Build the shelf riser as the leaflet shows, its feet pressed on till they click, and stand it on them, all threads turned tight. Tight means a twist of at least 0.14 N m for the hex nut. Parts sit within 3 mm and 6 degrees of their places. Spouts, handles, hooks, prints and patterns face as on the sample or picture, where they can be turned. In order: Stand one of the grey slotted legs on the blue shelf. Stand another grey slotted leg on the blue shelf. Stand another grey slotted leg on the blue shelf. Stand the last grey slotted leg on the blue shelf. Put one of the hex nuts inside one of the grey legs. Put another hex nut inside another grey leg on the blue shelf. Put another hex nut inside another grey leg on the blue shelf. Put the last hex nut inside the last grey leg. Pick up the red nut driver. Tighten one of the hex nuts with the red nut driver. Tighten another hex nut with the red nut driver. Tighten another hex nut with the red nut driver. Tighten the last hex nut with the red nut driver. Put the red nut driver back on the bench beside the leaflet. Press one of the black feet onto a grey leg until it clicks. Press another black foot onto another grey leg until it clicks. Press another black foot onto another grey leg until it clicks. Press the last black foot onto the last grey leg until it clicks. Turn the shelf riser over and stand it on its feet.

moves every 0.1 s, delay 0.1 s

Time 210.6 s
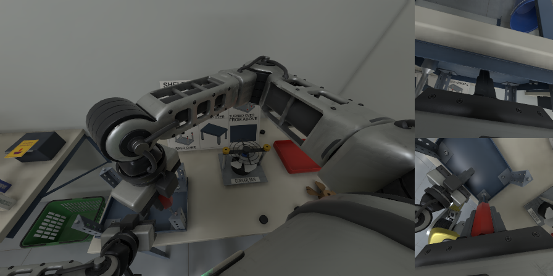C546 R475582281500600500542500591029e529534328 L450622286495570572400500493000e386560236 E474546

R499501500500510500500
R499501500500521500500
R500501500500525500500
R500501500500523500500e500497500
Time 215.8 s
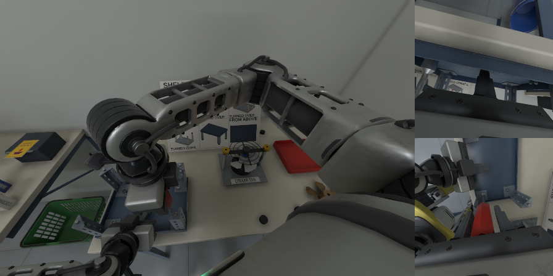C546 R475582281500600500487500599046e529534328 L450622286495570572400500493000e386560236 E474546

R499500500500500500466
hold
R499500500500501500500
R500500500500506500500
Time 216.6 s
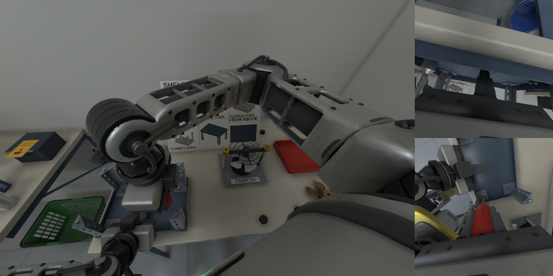C546 R475582281500600500504500600029e529534328 L450622286495570572400500493000e386560236 E474546

hold
hold
R499500500500499500500
R499500501500497500517
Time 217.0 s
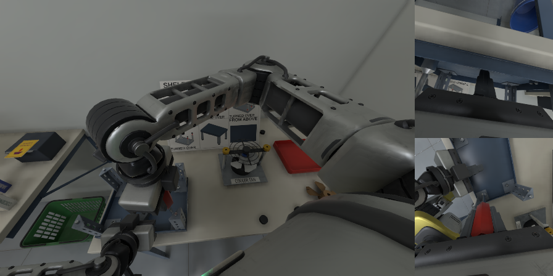C546 R475582281500600500506500600029e528534328 L450622286495570572400500493000e386560236 E474546

hold
hold
R500501500
R500501500500498500500
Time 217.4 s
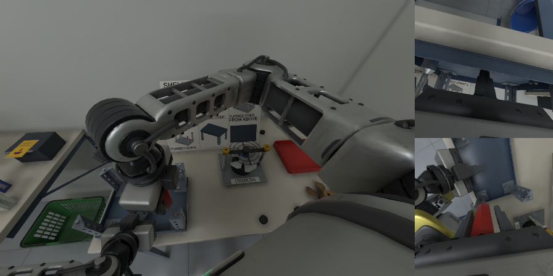C546 R475582281500600500504500600046e529534328 L450622286495570572400500493000e386560236 E474546

R500500500500485500500
R500500500500471500500
R500500500500460500500
R500500500500454500500
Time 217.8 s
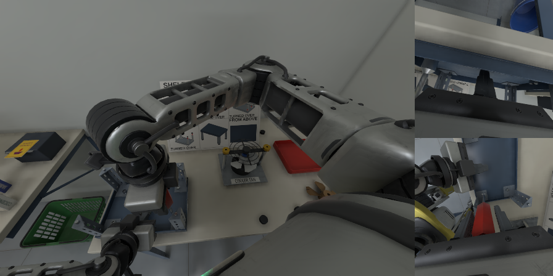C546 R475582281500600500474500597046e529534328 L450622286495570572400500493000e386560236 E474546

R500500500500451500500
R500500501500451500500
R500500501500451500500
R499500500500450500500
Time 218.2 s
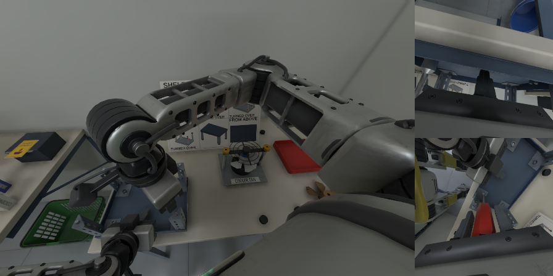C546 R475582281500600500411500545046e529534328 L450622286495570572400500493000e386560236 E474546

R499500500500450500500
R500501500500451500500
R500501500500451500500
R500500500500450500500
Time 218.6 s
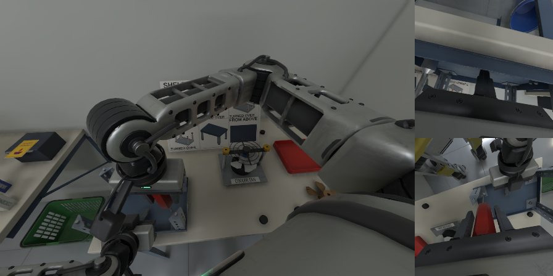C546 R475583281500600500402500481046e529534328 L450622286495570572400500493000e386560236 E474546

R499500501500450500500
R499500501500451500500
R500500500500451500500
R500500500500452500500
